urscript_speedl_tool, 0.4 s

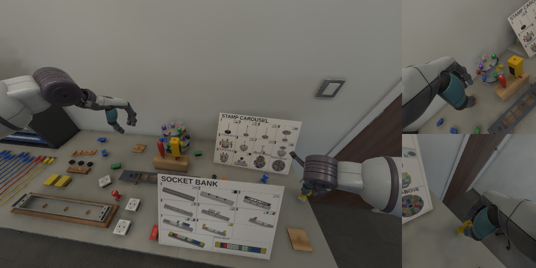R 480 587 271, 0 100 -1, 98 0 18, 16, tips 21 41 153, 34 78 155, 9 76 154. L -334 374 468, 1 100 1, -35 1 -94, 35, tips 21 -30 153, 34 -85 155, 8 -85 155. Base. Head 0 42. Camera 1458, 0 67 74, 100 0 0

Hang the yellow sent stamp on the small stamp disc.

speedl(in_tool([0.000, 0.000, -0.221, 0.00, 0.01, -0.39]), a=5) # right
rq_move(253) # right
set_thumb([0.002, 0.006, -0.003]) # right
set_index([0.000, -0.003, -0.003]) # right
set_middle([0.000, -0.004, 0.000]) # right
speedl(in_tool([0.000, 0.000, 0.000, 0.00, 0.00, 0.00]), a=5) # left
rq_move(180) # left
set_thumb([0.000, 0.000, 0.000]) # left
set_index([0.000, 0.000, 0.000]) # left
set_middle([0.000, 0.000, 0.000]) # left
set_base([0.000, 0.000, 0.000])
set_head([0.00, 0.00])
